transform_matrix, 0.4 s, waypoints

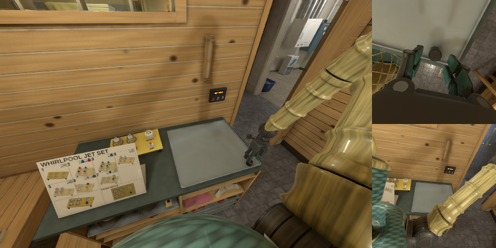R 410 -596 86, 0 1 -100, -9 -100 -1, 58. Base. Head -22 40. Camera 129 -32 753, 71 -28 -64, -37 -93 0
matrix: 0.996 -0.093 0.003 0.410 -0.093 -0.996 0.010 -0.596 0.002 -0.010 -1.000 0.086; gripper: 0.058
base: 0.000 0.000 0.000
head: -0.379 0.698

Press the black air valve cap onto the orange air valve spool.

matrix: 0.996 -0.093 0.003 0.410 -0.093 -0.996 0.010 -0.600 0.002 -0.010 -1.000 0.044
head: -0.376 0.698
